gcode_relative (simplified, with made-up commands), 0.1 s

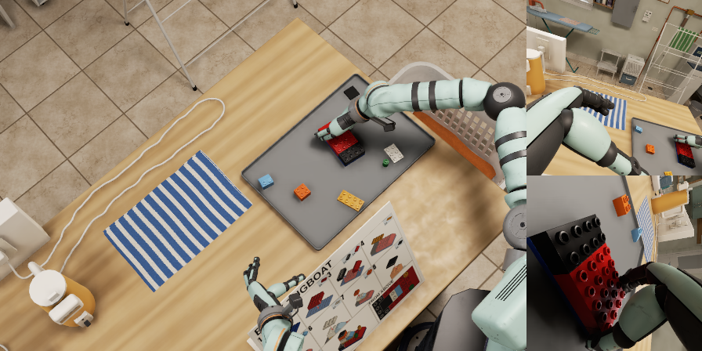R 586 -454 22, 35 -28 -89, 61 79 -1, 63, tips 11 1 104, 17 77 105, 3 77 105. L 547 42 362, -15 -84 -53, -98 6 19, 81, tips 13 10 103, 18 -89 104, 3 -90 105. Base. Camera 355 363 1701, 20 -35 -92, -94 -34 -8

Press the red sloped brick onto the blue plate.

T1 G91 G1 X0.0 Y-0.3 Z13.8 A0.0 B0.0 C0.0 S75.1
T1 M100 (thumb) 1.0 -2.2 1.0
T1 M100 (index) 0.0 1.7 0.0
T1 M100 (middle) 0.0 2.7 0.0
